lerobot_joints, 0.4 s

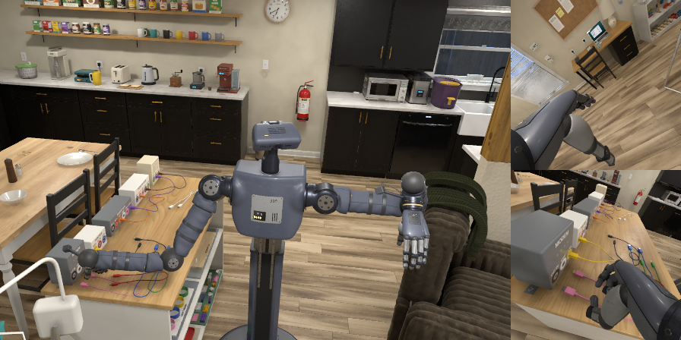R joints 29 21 63 73 -60 -103 115, 230 -713 85, -4 -35 -93, -99 12 0, 8, tips 18 30 107, 18 63 108, 6 43 74, -10 40 66, -21 39 59. L joints 8 89 34 111 91 -95 20, 409 452 473, 0 0 -100, -100 0 0, 96, tips 15 12 123, 21 -106 124, 4 -106 125, -13 -107 122, -28 -104 102. Torso joints 801. Base. Camera 1456 88 1198, -90 -9 -42, -12 99 4
{"right_j1.pos": 29.1, "right_j2.pos": 21.5, "right_j3.pos": 62.8, "right_j4.pos": 73.2, "right_j5.pos": -60.0, "right_j6.pos": -103.0, "right_j7.pos": 115.2, "right_grip.pos": 8, "right_thumb_x.pos": 17.8, "right_thumb_y.pos": 30.4, "right_thumb_z.pos": 106.9, "right_index_x.pos": 18.0, "right_index_y.pos": 63.2, "right_index_z.pos": 108.0, "right_middle_x.pos": 6.2, "right_middle_y.pos": 43.5, "right_middle_z.pos": 74.0, "right_ring_x.pos": -9.9, "right_ring_y.pos": 40.1, "right_ring_z.pos": 65.8, "right_little_x.pos": -21.0, "right_little_y.pos": 38.7, "right_little_z.pos": 59.3, "left_j1.pos": 8.0, "left_j2.pos": 88.6, "left_j3.pos": 34.1, "left_j4.pos": 111.0, "left_j5.pos": 90.7, "left_j6.pos": -95.2, "left_j7.pos": 20.3, "left_grip.pos": 100, "left_thumb_x.pos": 15.0, "left_thumb_y.pos": 12.0, "left_thumb_z.pos": 123.1, "left_index_x.pos": 21.1, "left_index_y.pos": -105.7, "left_index_z.pos": 124.2, "left_middle_x.pos": 4.0, "left_middle_y.pos": -106.2, "left_middle_z.pos": 125.3, "left_ring_x.pos": -12.6, "left_ring_y.pos": -106.9, "left_ring_z.pos": 121.5, "left_little_x.pos": -28.2, "left_little_y.pos": -104.4, "left_little_z.pos": 102.2, "t1.pos": 800.7, "forward.pos": 0.0, "left.pos": 0.0, "turn_left.pos": 0.0}

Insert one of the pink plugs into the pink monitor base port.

{"right_j1.pos": 27.8, "right_j2.pos": 23.7, "right_j3.pos": 65.4, "right_j4.pos": 64.7, "right_j5.pos": -58.0, "right_j6.pos": -97.1, "right_j7.pos": 119.8, "right_grip.pos": 8, "right_thumb_x.pos": 17.9, "right_thumb_y.pos": 30.4, "right_thumb_z.pos": 106.8, "right_index_x.pos": 17.2, "right_index_y.pos": 62.7, "right_index_z.pos": 107.9, "right_middle_x.pos": 6.1, "right_middle_y.pos": 43.6, "right_middle_z.pos": 74.6, "right_ring_x.pos": -10.0, "right_ring_y.pos": 40.3, "right_ring_z.pos": 65.4, "right_little_x.pos": -20.7, "right_little_y.pos": 38.8, "right_little_z.pos": 59.3, "left_j1.pos": 8.1, "left_j2.pos": 88.5, "left_j3.pos": 34.2, "left_j4.pos": 111.0, "left_j5.pos": 90.6, "left_j6.pos": -95.4, "left_j7.pos": 20.3, "left_grip.pos": 100, "left_thumb_x.pos": 15.0, "left_thumb_y.pos": 12.0, "left_thumb_z.pos": 123.1, "left_index_x.pos": 21.1, "left_index_y.pos": -105.6, "left_index_z.pos": 124.2, "left_middle_x.pos": 4.0, "left_middle_y.pos": -106.2, "left_middle_z.pos": 125.3, "left_ring_x.pos": -12.6, "left_ring_y.pos": -106.9, "left_ring_z.pos": 121.5, "left_little_x.pos": -28.2, "left_little_y.pos": -104.4, "left_little_z.pos": 102.2, "t1.pos": 800.7, "forward.pos": 0.2, "left.pos": 0.0, "turn_left.pos": 0.0}
